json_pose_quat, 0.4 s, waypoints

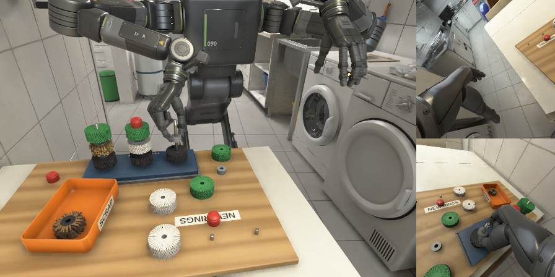R 464 -223 114, 28 20 -94, 57 -82 0, 11, tips 15 28 124, 15 62 125, 7 45 62, -10 42 56, -22 42 51. L 481 184 259, 0 0 -100, -100 0 0, 96, tips 15 12 123, 21 -106 124, 4 -106 125, -13 -107 122, -28 -104 102. Base. Camera 1025 -252 421, -85 18 -49, 20 98 1
{"right": {"position": [0.464, -0.223, 0.114], "rotation": [0.054, -0.939, -0.295, -0.165], "gripper": 0.011, "thumb": [0.015, 0.028, 0.124], "index": [0.015, 0.062, 0.125], "middle": [0.007, 0.045, 0.062], "ring": [-0.010, 0.042, 0.056], "little": [-0.022, 0.042, 0.051]}, "left": {"position": [0.481, 0.184, 0.259], "rotation": [0.000, 0.707, -0.707, -0.001], "gripper": 0.096, "thumb": [0.015, 0.012, 0.123], "index": [0.021, -0.106, 0.124], "middle": [0.004, -0.106, 0.125], "ring": [-0.013, -0.107, 0.122], "little": [-0.028, -0.104, 0.102]}, "base": [0.000, 0.000, 0.000]}

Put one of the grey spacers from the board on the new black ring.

{"right": {"position": [0.463, -0.223, 0.083], "rotation": [0.054, -0.939, -0.296, -0.165], "gripper": 0.000, "thumb": [0.016, 0.041, 0.121], "index": [0.017, 0.049, 0.121], "middle": [0.007, 0.045, 0.063], "ring": [-0.010, 0.041, 0.057], "little": [-0.022, 0.042, 0.052]}, "left": {"rotation": [0.000, 0.707, -0.707, 0.000]}, "base": [0.000, -0.001, 0.000]}
